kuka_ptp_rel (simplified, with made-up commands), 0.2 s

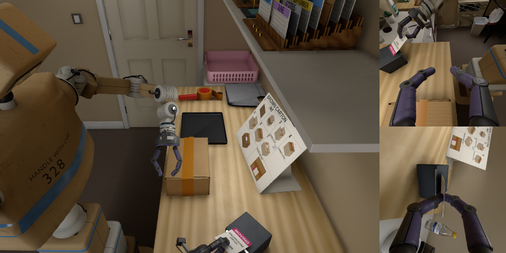R joints 31 27 -51 79 -11 -10 41, 565 -110 118, 73 57 -38, 30 23 93, 0, tips 0 -4 144, 0 6 146. L joints 53 46 -53 107 -65 10 141, 368 113 209, 1 -77 -64, -100 -1 0, 30, tips 0 23 146, 0 -23 147. Torso joints 579. Base. Camera 475 -498 872, -2 80 -60, 100 2 -2

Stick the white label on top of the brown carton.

R: PTP_REL {A1 0.03, A2 4.25, A3 1.66, A4 8.77, A5 -2.68, A6 -4.26, A7 3.80}
L: PTP_REL {A1 -0.11, A2 0.00, A3 0.06, A4 0.34, A5 0.03, A6 -0.18, A7 0.26}
L: GRIP(30.3)
